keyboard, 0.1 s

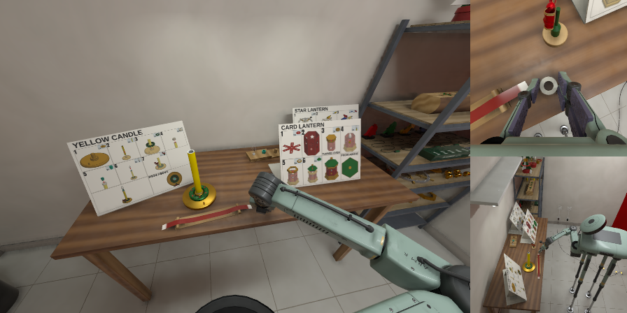R 109 535 396, 12 89 44, 96 0 -27, 33. Base. Camera 1344, 0 59 81, 100 0 0

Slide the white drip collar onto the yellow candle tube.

> r5 x33
